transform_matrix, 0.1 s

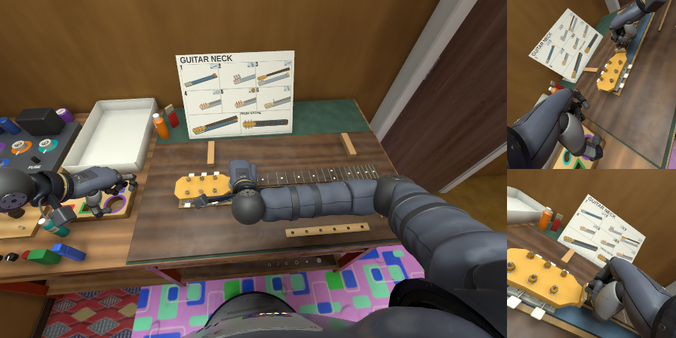R 491 -12 936, 36 8 -93, 93 -9 36, 0, tips 21 44 80, 17 47 124, 6 43 74, -10 40 66, -22 38 60. L 432 282 996, 1 0 -100, -77 64 0, 37, tips 15 -11 112, 15 -82 113, 7 -43 74, -10 -40 66, -22 -39 59. Base. Head -9 54. Camera 118 -12 1493, 58 -9 -81, -16 -99 0
right matrix: 0.054 0.930 0.363 0.491 0.992 -0.090 0.083 -0.012 0.110 0.356 -0.928 0.936; gripper: 0.000; thumb: 0.021 0.044 0.080; index: 0.017 0.047 0.124; middle: 0.006 0.043 0.074; ring: -0.010 0.040 0.066; little: -0.022 0.038 0.060
left matrix: -0.637 -0.771 0.006 0.432 -0.771 0.637 0.001 0.282 -0.004 -0.004 -1.000 0.996; gripper: 0.037; thumb: 0.015 -0.011 0.112; index: 0.015 -0.082 0.113; middle: 0.007 -0.043 0.074; ring: -0.010 -0.040 0.066; little: -0.022 -0.039 0.059
base: 0.000 0.000 0.000
head: -0.157 0.943

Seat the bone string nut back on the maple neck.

right matrix: 0.058 0.939 0.338 0.491 0.994 -0.088 0.073 -0.013 0.098 0.331 -0.938 0.928; index: 0.016 0.050 0.125; middle: 0.006 0.044 0.074
left matrix: -0.637 -0.771 0.003 0.435 -0.771 0.637 0.000 0.283 -0.002 -0.002 -1.000 0.994; gripper: 0.036; middle: 0.007 -0.044 0.074
